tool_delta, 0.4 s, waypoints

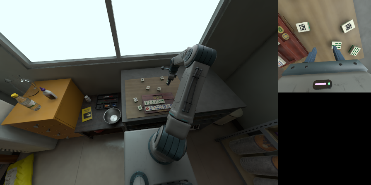R 290 661 640, -1 100 0, 25 1 97, 56. Base. Camera 735, 0 79 61, 100 0 0

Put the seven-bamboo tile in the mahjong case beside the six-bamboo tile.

R493549513500500510500 B500500500
